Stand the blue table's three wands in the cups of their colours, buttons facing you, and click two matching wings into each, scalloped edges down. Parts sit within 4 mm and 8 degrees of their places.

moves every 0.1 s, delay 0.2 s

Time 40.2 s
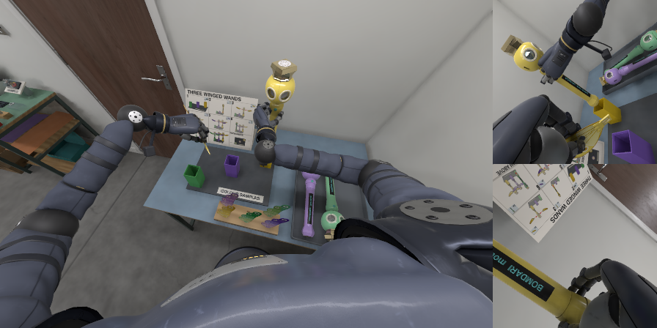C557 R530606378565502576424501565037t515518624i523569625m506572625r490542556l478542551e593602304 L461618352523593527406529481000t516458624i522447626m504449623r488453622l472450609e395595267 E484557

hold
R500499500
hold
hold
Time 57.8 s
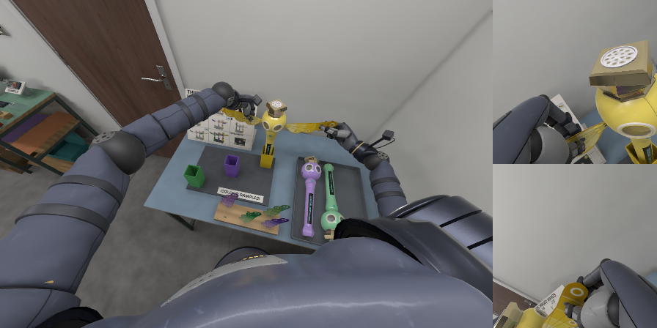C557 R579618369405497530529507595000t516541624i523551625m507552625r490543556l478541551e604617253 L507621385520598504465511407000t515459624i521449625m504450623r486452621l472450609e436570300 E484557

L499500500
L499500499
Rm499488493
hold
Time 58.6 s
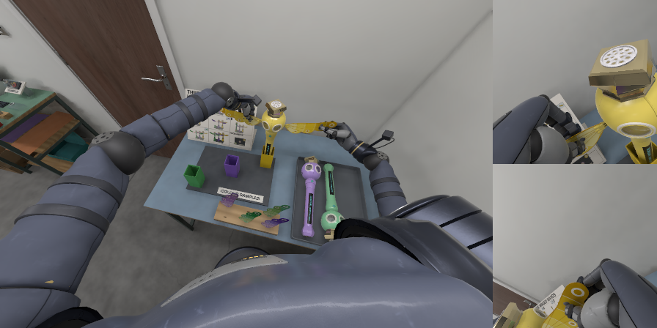C557 R579618369405497530530507595000t515541624i523551625m502552625r490543556l478541551e604617253 L507621385520598504465511407000t515459624i521449625m504450623r486452621l472450609e436571300 E484557

R499498498501503499500i494482491m499486492 L502500498500500500500
R501500506500498500500m498484492 L501501498500498500500
R502501509500496501500i494481490m496483490 L501501499499497500500
R501501508500497501500i494480490m498485491 L502501499499497500500
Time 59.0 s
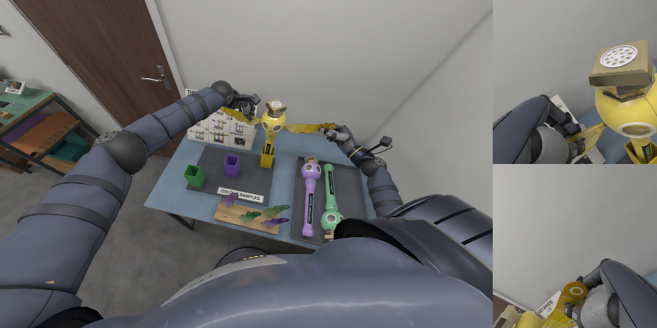C557 R578618367408498539538504592000t516542624i524550625m509553625r490543556l478541551e603618247 L507621386520598503462510408000t515459624i521449625m504450623r486452621l472450609e437571301 E484557

R498500504500498500500m500488493 L504500498
R494500501 L506500497
R492500500 L509501497500500500500e505496501
R491500501 L512501497
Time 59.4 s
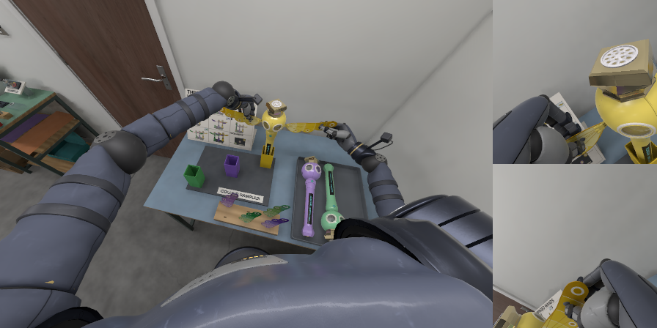C557 R578618369406497534534505594000t515541624i524550625m504552625r490543556l478541551e603618251 L507621385520598503466510407000t515459624i521449625m504450623r486452621l472450609e437570300 E484557

R490501501 L514500497
R490501501t505531483m499486493 L514500496
R490501501 L513500495t507464480i498518491r502505498
R491501500m498485492 L510501496l501502499
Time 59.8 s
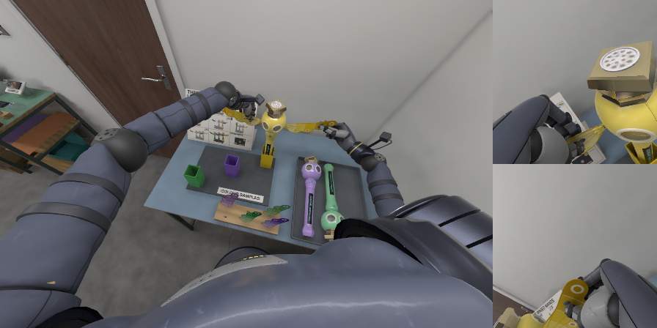C557 R578618370406497535535505594000t516542623i524551626m506553625r490543556l478541551e603618251 L508621385519598503466509406000t513460624i521450625m504450623r486451621l472450609e438569301 E484557

R494501500m496483490 L506501497
R496501500 L505501498
Rm498485492
L505501499
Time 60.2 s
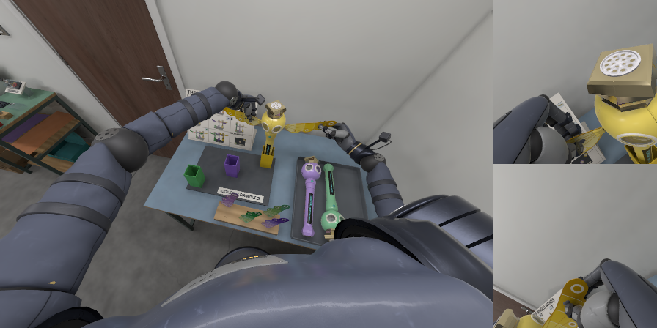C557 R578618370406497535535505594000t516542623i525551626m507553625r490543556l478541551e603618251 L508621385519598503466509406000t512460624i521450625m504449624r486450622l472450609e438569301 E484557

hold
Rt505531484m496483490 Lt507465481i498519490l500501500
R496500500
hold
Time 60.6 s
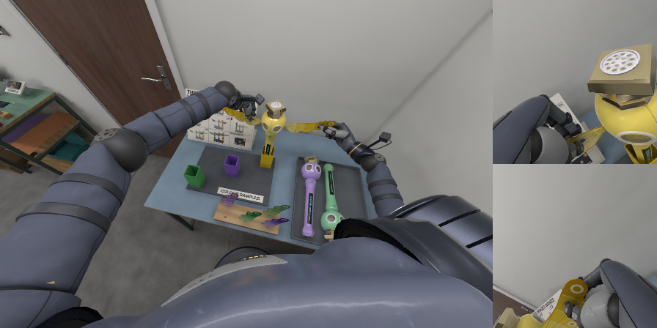C557 R578618369406497535534505594000t516542623i525551626m509553625r490543556l478541551e603618251 L508621385519598503466509407000t512459624i522449625m504449624r486450622l472450609e438569301 E484557

Rm499486492
R498502499498502500500 L503501499499497500500
R501502498497505501500m501488493 L500501501498493500500
R501502498497505501500m503490494 L499501501498494500500i499521489m501507496l500499500
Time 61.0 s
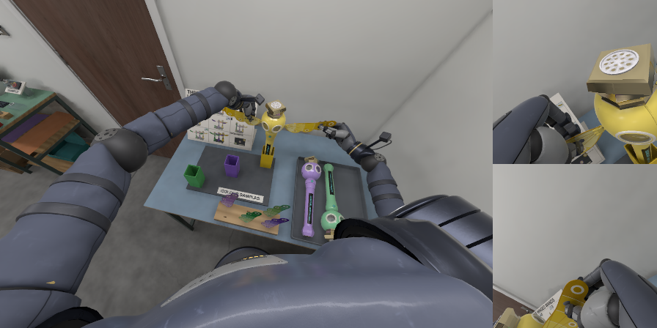C557 R578618369406497535534505594000t515542624i524550625m504553625r490543556l478541551e603618251 L508621385519598503466509406000t512459624i520449625m504449624r487450622l471450609e438569301 E484557

R500502499m501488493 L499501501499497501500
Ri493480489m498485491 Lt506466481l501501500
Rm499486492
R500501500
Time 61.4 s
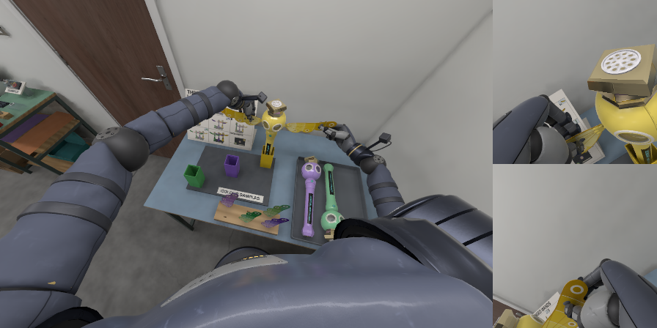C557 R578618369408497540540508591000t516542624i524551626m506553626r490543556l478541551e603617249 L508621385518598502473507404000t513459624i521448625m504449623r487451622l472450609e439568301 E484557

Rm497484491
Rm496483490
hold
Rt504528486i494482491m498486492 Lt504469484i498519490m500506497r501504498
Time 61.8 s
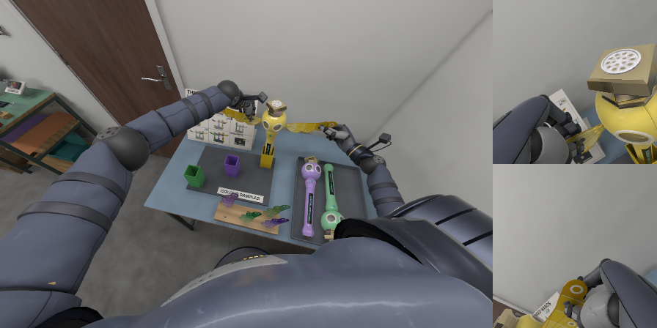C557 R578618369408497540540508591000t516542624i525550625m509553625r490543556l478541551e603617248 L508621385518598502473507404000t513459624i521448625m504449623r487451622l473451609e439568301 E484557

Rt502513495i497492497m500493497 Lt501485494i499509496m500503498r501502499
R499501501499501500500t501500500i501500500m503500500 L500501501499501500500t500501500i500499500m500499500r500499500l500499500
Rt501498500i501502500m504501500 Lt500502500i500499500m500498500r500498500l499498500
Rt501498500i501504500m502503499 Lt500502500i500498500m500497500r500497500l500496500
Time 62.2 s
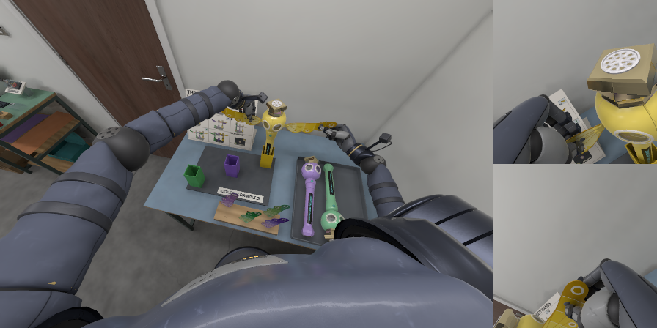C557 R578618369408497540540508591000t515541624i524551625m504553626r490543556l478541551e603617248 L508621385518598502473507404000t513459624i521448625m504449624r487451622l473451609e439568301 E484557

Rt500497500i500505500m501504499 L501501500t500503500i500497500m500496500r500496500l500496500
Rt500490500i500512500m500510499r500499502l500499502 Lt501510500i500486501m500490501r500486500l500487500
R503499500t499483500i501518500m499516500r500498506l500499503 L500497500t501515500i500484500m500486501r500483500l499482500
R507499499t499487500i499514499r500498504l501497504 L499493500t501512500m500487501r501488500
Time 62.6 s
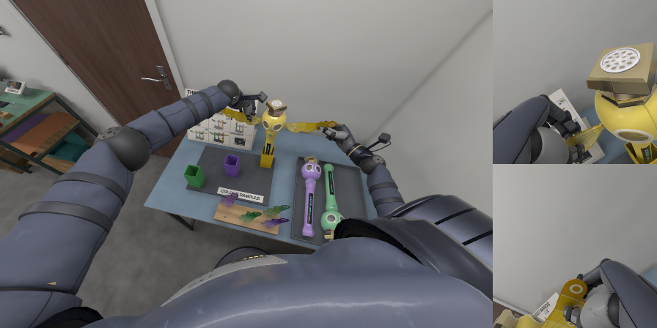C557 R578619369409498541540509591002t516538624i525555626m508556625r490543556l478541551e604617248 L508621385518598501472506404002t513463624i521445625m504446623r487448622l473448609e440568301 E484557

R514500497r500497504l501499505 L497486500m500492501r501492500l500490500
R521501495i499502500r500498504 L496480500l501495500
R528500492500500499500t500499500l500500503 L496472496500503501500t501501500
R531498489500499498500 L497464491500508502500
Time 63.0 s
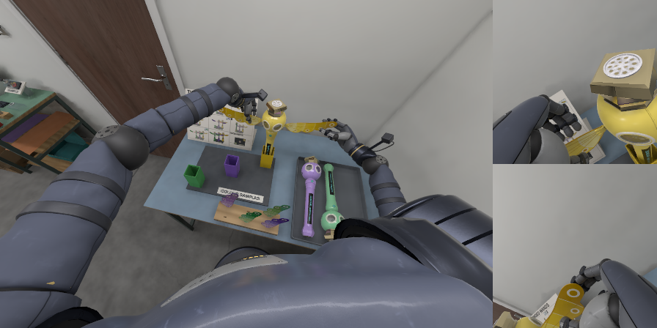C557 R581618368409498541540509591033t515523624i524571625m507572625r490541561l479539556e604617248 L508618385518598501472506404032t514476624i521430625m504431625r488431622l472430609e439567301 E484557

R527494482500497494500r500500502l500500501 L499458483500514503500e484475501
R519491473501494489500e518483483 L500456474501519505500e480471499
R503487468503490483500r500501501e518481479 L501456466502523506500e478474497
R487483467505487479500e516481480 L502456461504525506500
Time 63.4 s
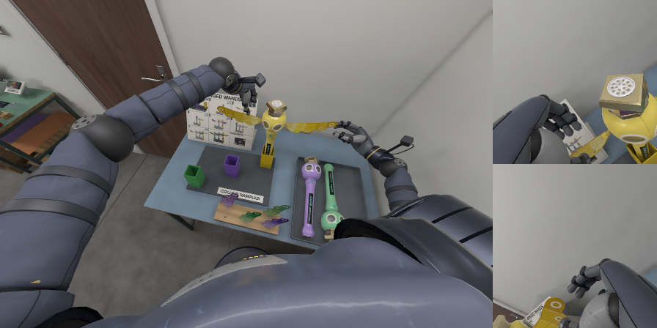C557 R594618363408502539539508592035t515522624i524572625m507572625r490539565l479539559e608614245 L506604382515599500461506408033t515477624i521429625m504430625r488429622l473427609e433559302 E484557

R471484473507484478500e513484487 L502457458506526506500
R458486481509482479500e510488497 L502459456507526505500
R450489487512480481500e507493506 L501461456508525505500
R445492491513479483500e506496513 L500463456510525505500
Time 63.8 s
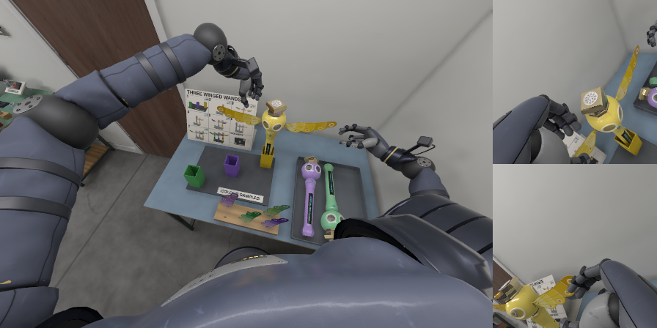C557 R589613350407527523522492597035t515522624i524572625m507572625r490540566l479539559e615606237 L507585366506600503431506428033t515477624i521429625m504430625r488429622l473427609e423549300 E484557

R444494493514479484500e505499520 L499468458511523504500
R445495493515479486500e503500524 L498472463511519503500
R447496493516478487500e502501528 L498479472508514502500
R449498492516478488500e500501531 L498488482505509502500
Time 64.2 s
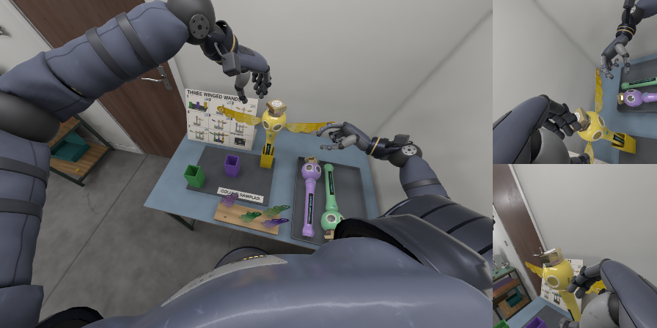C557 R566610344413550502487472595035t515522624i524572625m507572625r490540566l479539559e617604242 L507569347502599517409509459033t515477624i521429625m504430625r488429622l473427609e414542296 E484557

R453502492516477489500e498502532 L499495492503505501500
R456505491516477490500e496502533 L500498498
R459506490516477492500
R461508488516476492500
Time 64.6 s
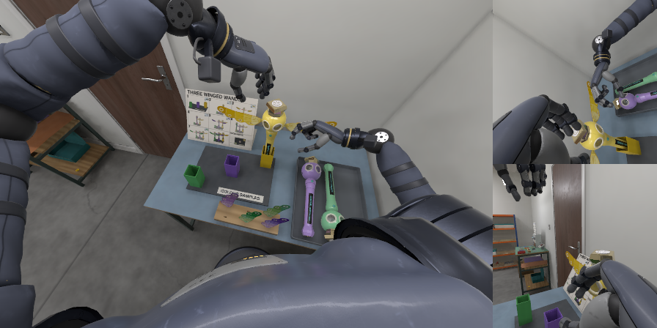C557 R547610341424565490455458579035t515522624i524572625m507572625r490540566l479539559e618604255 L506562339503597526404510473033t515477624i521429625m504430625r488429622l473427609e410540294 E484557

R462510487515476492500
R463512487515476493500
R464513487515475495500
R464514486515475495500
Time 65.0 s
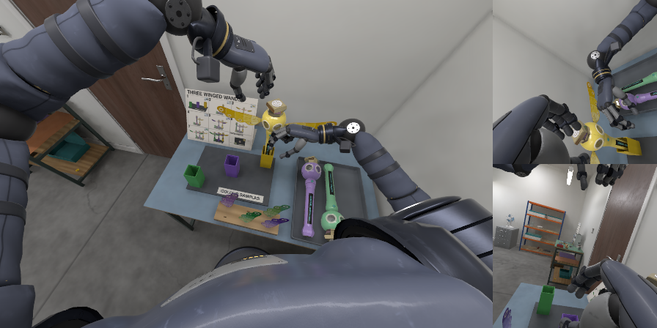C557 R528614335441579482423452541035t515522624i524572625m507572625r490540566l479539559e614606269 L506562339503596526404510474033t515477624i521429625m504430625r488429622l473427609e410540294 E484557

R465514486515475495500
R466513486515475496500
R467514486515474496500
R468514486515474496500
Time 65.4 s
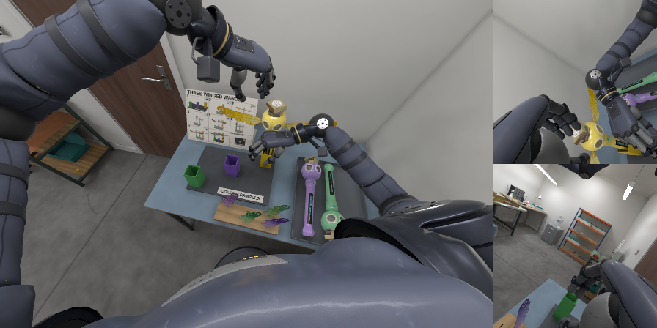C557 R513621329455588481411454497035t515522624i524572625m507572625r490540566l479539559e603610283 L506562339503596526404510474033t515477624i521429625m504430625r488429622l473427609e410540294 E484557

R470515487514474496500
R473516487512474496500
R476517486511473495500
R480517486511473494500
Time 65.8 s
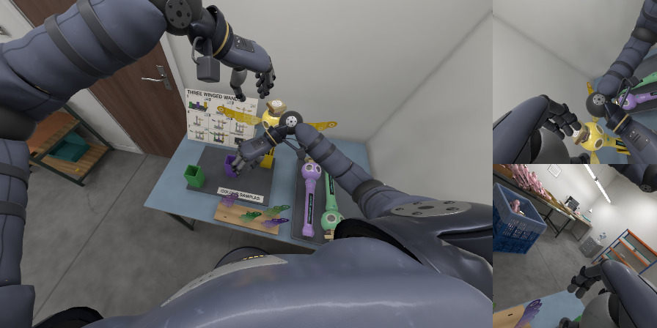C557 R499628323468594486419465453035t515522624i524572625m507572625r490540566l479539559e590612295 L506562339503596526404510474033t515477624i521429625m504430625r488429622l473427609e410540294 E484557

R483518487510473494500
R486519486509473494500
R490517487508474494500
R494515489506477494500
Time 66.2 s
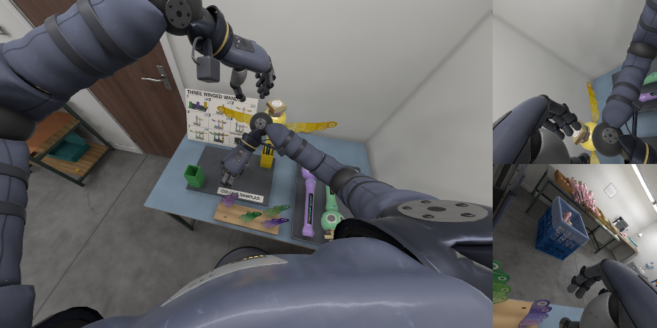C557 R491636317481598491443481420035t515522624i524572625m507572625r490540566l479539559e575611304 L506562339503596526404510474033t515477624i521429625m504430625r488429622l473427609e410540294 E484557

R496511492504483495500
R498507494502490496500e490494507
R500503497501495498500e497494506
hold
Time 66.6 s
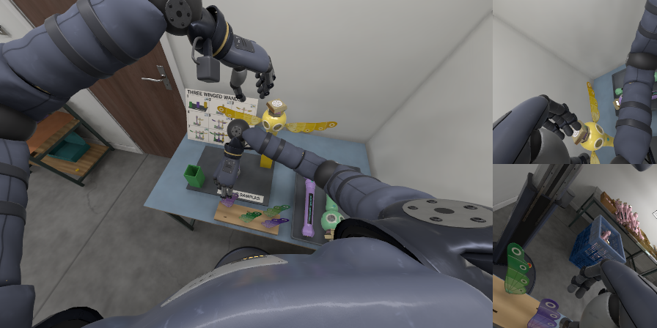C557 R488642313491599495470493405035t515522624i524572625m507572625r490540566l479539559e565609309 L506562339503596526404510474033t515477624i521429625m504430625r488429622l473427609e410540294 E484557

hold
R500500500
hold
hold
hold
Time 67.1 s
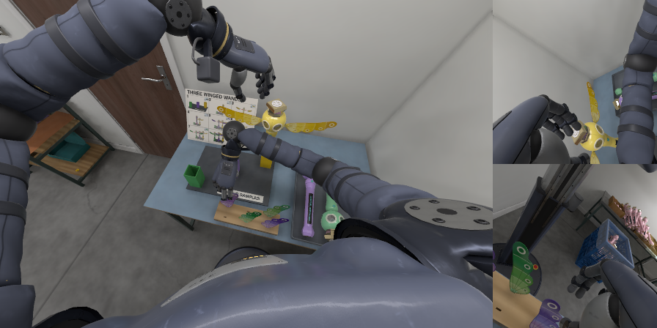C557 R488643312493600496477495403035t515522624i524572625m507572625r490540566l479539559e564608310 L506562339503596526404510474033t515477624i521429625m504430625r488429622l473427609e410540294 E484557

R501500500 L501499500
hold
hold
hold
R500504500t500504500i500495500m500495500
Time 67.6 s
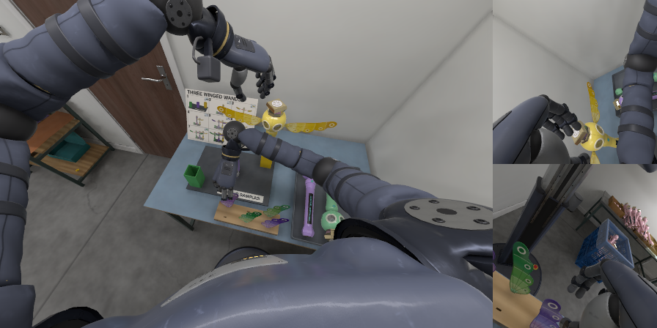C557 R488643312493600496477495403035t515522624i524572625m507572625r490540566l479539559e564608310 L506562339503596526404510474033t515477624i521429625m504430625r488429622l473427609e410540294 E484557

R499510500
R499518500t500504500i499495500m500495500
R499524500t500504500i499495500m500495500
R499528500i500495500m500495500
R499527500t500503500i500495500m500495500
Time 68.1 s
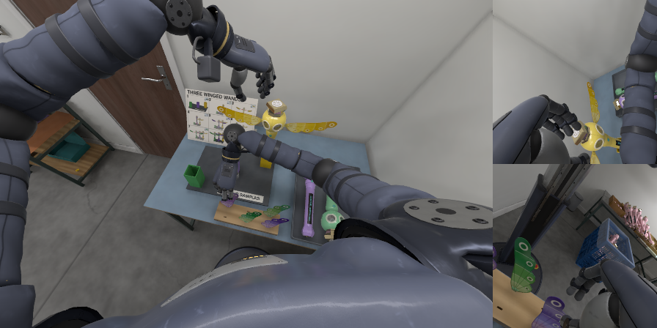C557 R488648312493600496477495403026t515526624i524567625m507567625r490540566l479539559e564609309 L507562339503596526404510474033t515477624i521429625m504430625r488429622l473427609e411540294 E484557

R499520500t500504500i500495500m500495500
R499513500i500495500m500495500
R500507499t500504500i500495500m500495500
Rt500504500i500495500m500495500
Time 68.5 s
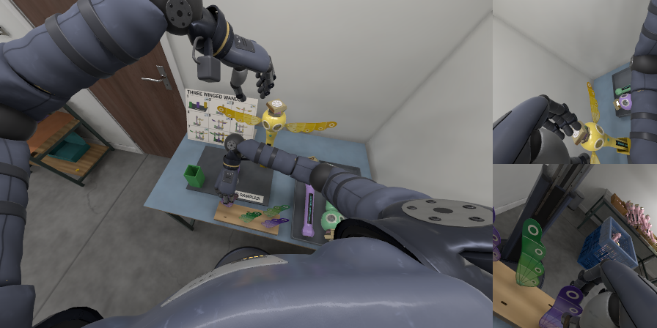C557 R487659312493600496477494403016t515530624i524561625m507561625r490540566l479539559e563612307 L507562339503596526404510474033t515477624i521429625m504430625r488429622l473427609e411540294 E484557

Rt500504500i500494500m500495500
Rt500504500i500494500m500495500
Rt499504500m500496500
Rt499504500
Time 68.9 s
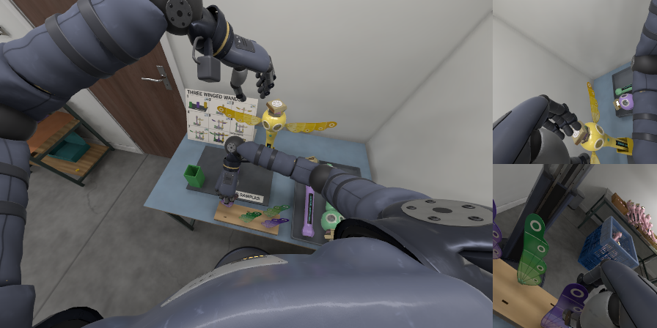C557 R487661312493600496477495403005t516535624i524554626m507554625r490540566l479539559e562612306 L507562339503596526404510474033t515477624i521429625m504430625r488429622l473427609e411540294 E484557

Rt500501500i500498500
Rt502514495i498492497m499493496r500500499l500500499
Rt503527488i495485493m498487492r500500497l501500497
Rt505536480i494482491m498483489
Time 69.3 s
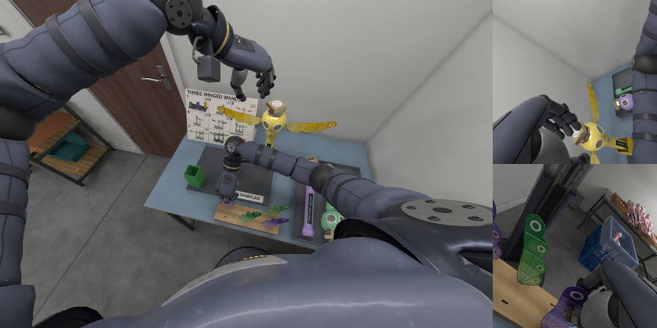C557 R487660312493600496477495403000t515537625i524551626m507551626r490540566l479539559e563612306 L507562339503596526404510474033t515477624i521429625m504430625r488429622l473427609e411540294 E484557

Rr500500497l501501497
Rt506536480i498482491r500500497
Rt506535481m498483490l500500498
R500498500i494482491r499500497l500500498
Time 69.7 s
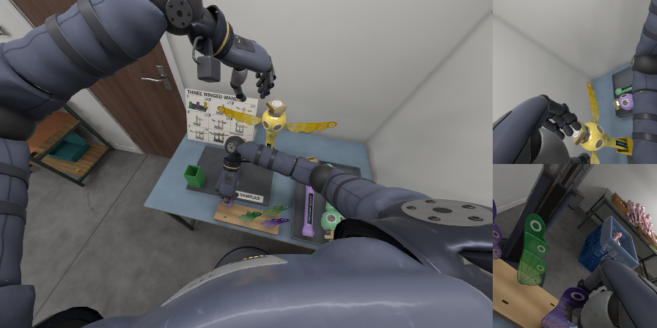C557 R487661312493600496477495403000t514539624i523549625m506549624r491540562l479540556e563612306 L507562339503596526404510474033t515477624i521429625m504430625r488429622l473427609e411540294 E484557

R500495500
R500490500r500501497l500501498
R501485501
R504478503500502499500
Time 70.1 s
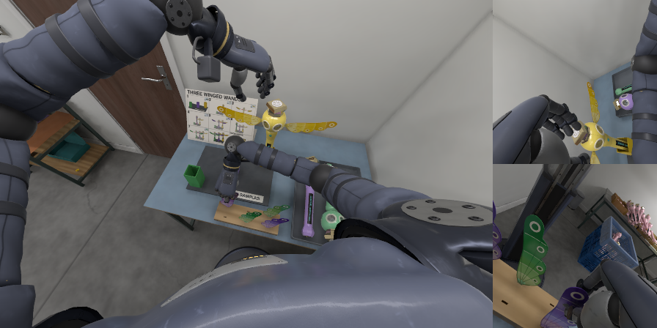C557 R487660312493600496477494403000t515539624i524548625m506549625r490540559l479540553e563612306 L507562339503596526404510474033t515477624i521429625m504430625r488429622l473427609e411540294 E484557

R507471505498505498500r499501499l500501499
R511464509496511498500
R515461513493516497500
R517460513490521495500r500502499
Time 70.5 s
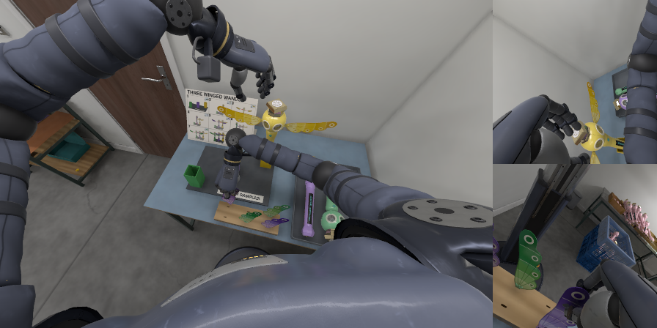C557 R489650313494600495473494404000t515539624i524548625m506549625r490541557l479541552e565610308 L507562339503596526404510474033t515477624i521429625m504430625r488429622l473427609e411540294 E484557

R517460512488524494500
R517461512488524493500
R516463512488524492500 L500500499
R516464513487524492500 L501503496501503500500
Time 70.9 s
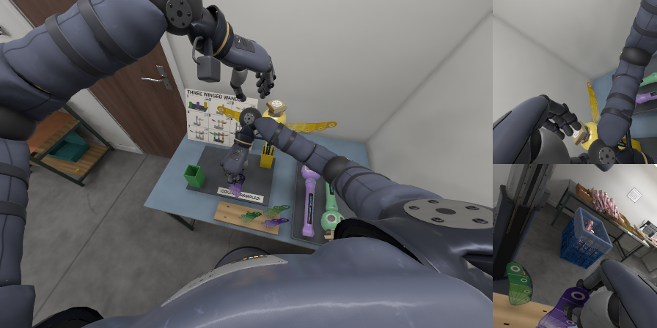C557 R496633318497599483445485418000t515539624i524548625m506549625r490543556l478542551e572606310 L507562339503596526404510474033t515477624i521429625m504430625r488429622l473427609e410540294 E484557

R516466514486524492500 L502508491502506501500
R518469515486524493500 L503515482504511503500
R519471515485523493500 L505523474506517504500
R520473515484522494500 L509531466509521504500
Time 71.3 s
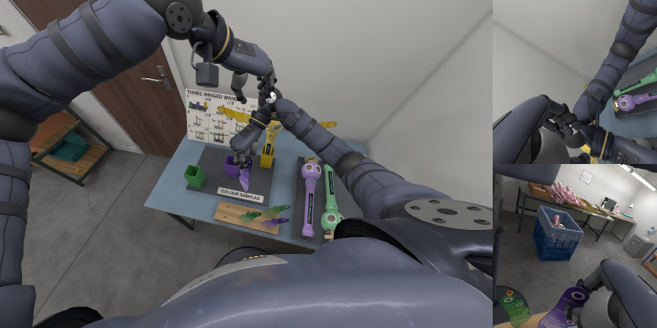C557 R502618323499595468421480442000t515539624i524548625m506549625r490543556l478542551e580602311 L507563338504596527403510477033t515477624i521429625m504430625r488429622l473427609e410541294 E484557

R522474516483522495500 L511536461511522505500
R524475515482522496500 L513537458513521506500
R525477514482521496500 L516537458514520506500
R525480511484519497500 L517537464512517505500
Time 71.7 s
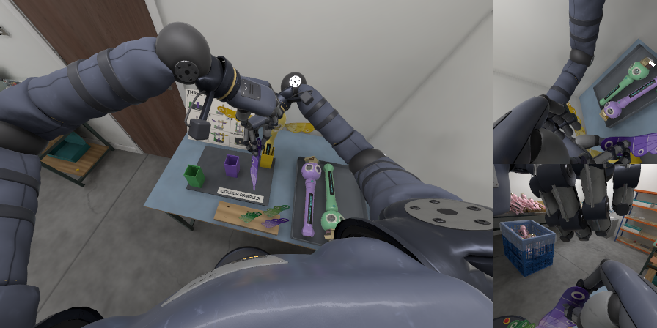C557 R512604329492583445404479483000t515539624i524548625m506549625r490543556l478542551e589598310 L511576324507592538400504508033t515477624i521429625m504430625r488429622l473427609e408549294 E484557

R522484508486516499500 L515535474510513504500
R515490505490511499500 L511531487507508503500e510511504
R509495503494507499500 L506526499504504502500
R503498501497503500500 L502518505
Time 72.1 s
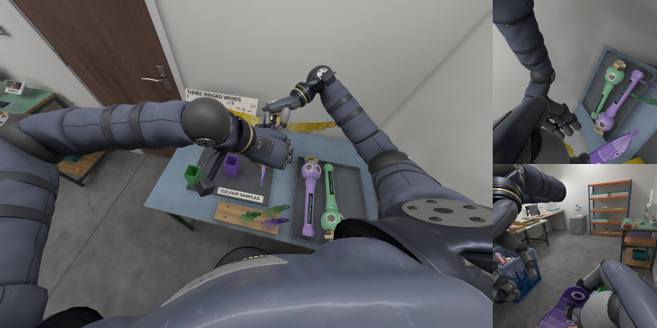C557 R521594334476568431403483516000t515539624i524548625m506549625r490543556l478542551e599594306 L517592309512584553406492533033t515477624i521429625m504430625r488429622l473427609e411556295 E484557

R500499500 L500511505
R499499500500500500500 L499505503
hold
hold
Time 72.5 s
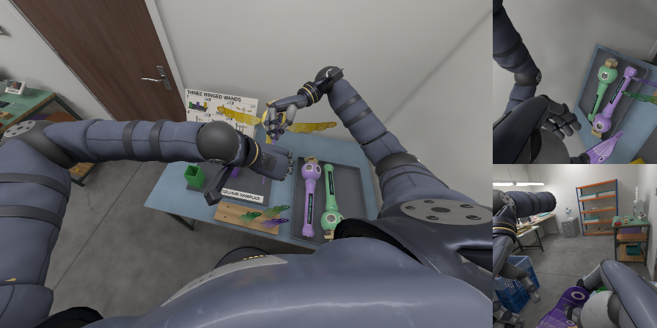C557 R524593334472564429404484523000t515539624i524548625m506549625r490543556l478542551e602594304 L519600310512582556407489536033t515477624i521429625m504430625r488429622l473427609e413559296 E484557

hold
L501499501500499502500t500496500i500505500m500505500r500505500l500505500
L501499502499499504500
Rt506536480 L502501505498498504500t500496500i500505500m500505500r500505500l500505500
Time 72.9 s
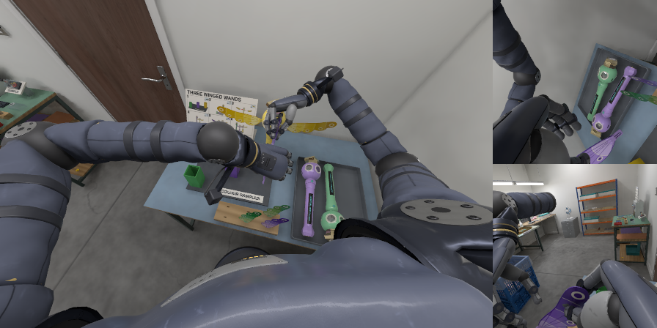C557 R524593335472565429404484523000t515539624i524548625m506549625r490543556l478542551e602594304 L519601310512582556407489536033t515477624i521429625m504430625r488429622l473427609e413560296 E484557

L502506508499498504500t500497500i500506500m500505500r500505500l500505500
L501512510t500497500i500505500m500505500r500505500l500505500
R500500500 L499516511t500497501i500506500m500505500r500506500l500505500
L498517511t500497500i500506500m500505500r500506500l500505500
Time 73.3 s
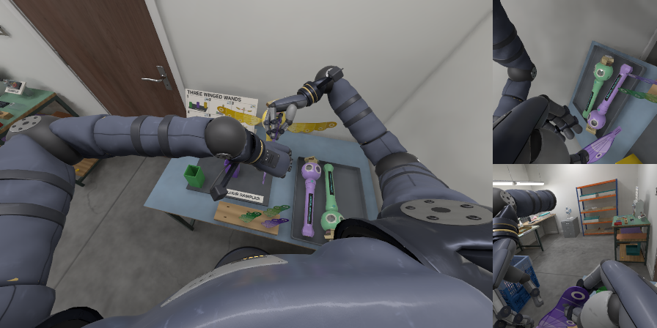C557 R524593335472565429404484523000t515539624i524548625m506549625r490543556l478542551e602594304 L520602313506584554407484534022t515473624i521436626m504436625r488435622l473433609e416558297 E484557

L498516511500500500500t500496500i500506500m500505500r500506500l500505500
L499512508t500495500i500506500m500505500r500506500l500505500
L500508505t500495500i500506500m500505500r500506500l500505500
Lt500495500m500505500l500505500
